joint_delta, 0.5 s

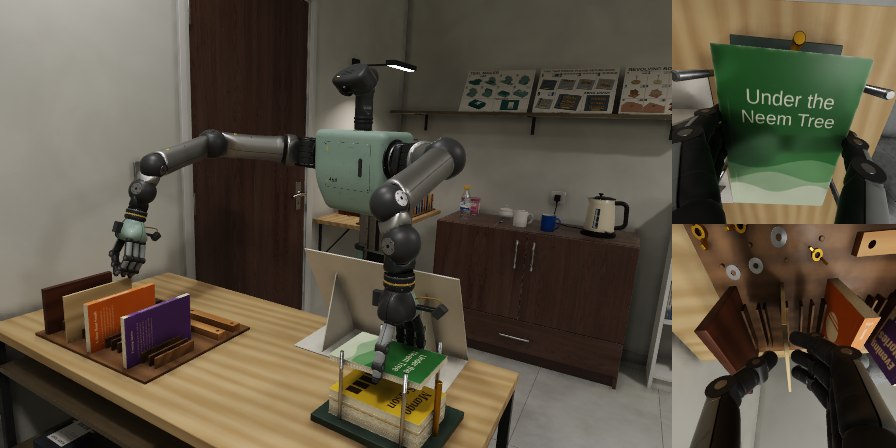R joints 97 32 -113 59 -55 8 21, 766 -296 165, 36 7 -93, -19 98 0, 14, tips 0 -17 145, 23 15 147, 0 16 146, -23 15 147. L joints 103 44 -132 51 -69 26 -75, 611 538 144, 0 2 -100, 99 12 0, 125, tips 0 74 145, 23 -69 147, 0 -69 146, -23 -69 146. Torso joints 770. Base. Camera 1349 1002 592, -74 -64 -21, -66 75 4

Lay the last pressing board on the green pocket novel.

R501501500503500499500499t500499500i500500500m500500499r500500500 L413496565455523466484484t500467507i500518503m500518503r500518503 B500500500
